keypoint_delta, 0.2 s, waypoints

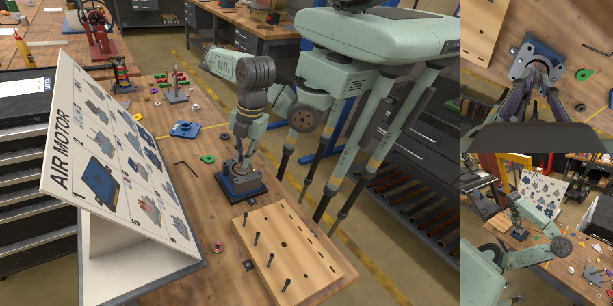R 69 436 504, 0 100 0, -84 0 54, 16. Base. Camera 524, 4 64 77, 100 -7 0

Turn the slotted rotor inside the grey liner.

R501498499532500480464500524 B500500500
